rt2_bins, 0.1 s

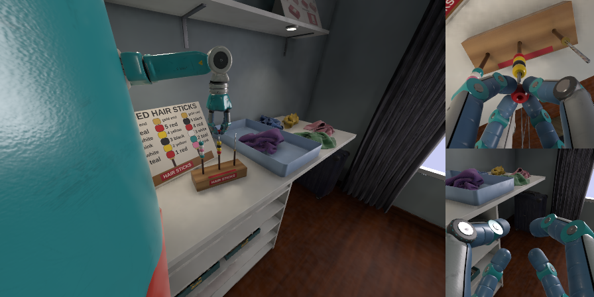R 320 -28 146, 85 53 -1, 38 -61 -70, 30, tips 0 -22 123, 22 0 123, 0 21 123, -22 0 123. L 376 507 215, 0 0 -100, 95 32 0, 12, tips 0 13 123, 13 0 123, 0 -12 123, -13 0 123. Base. Head 58 28. Camera 124 78 407, 47 75 -47, 85 -53 0

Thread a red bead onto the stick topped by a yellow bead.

0 128 128 128 128 128 128 196 128 128 128 128 128 128 128 128 128 128 128 128 128 128 125 128 128 128 255 128 128 128 128 128 128 128 128 128 128 128 128 128 128 128 128 128
